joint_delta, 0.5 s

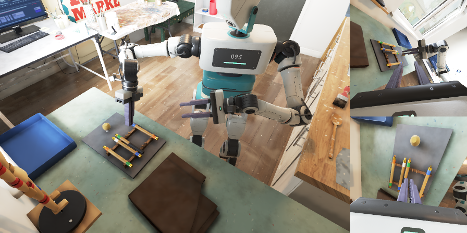R joints -7 79 22 120 74 -90 135, 419 -456 946, 36 -8 -93, -87 33 -36, 6. L joints 55 14 -57 105 -98 46 43, 399 -205 1043, -1 -96 -27, -44 -24 86, 40. Torso joints 325. Base. Camera 971 -147 1612, -68 -11 -73, -15 99 -1

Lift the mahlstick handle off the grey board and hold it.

R484474502514464507506517 L500500500500499500500500
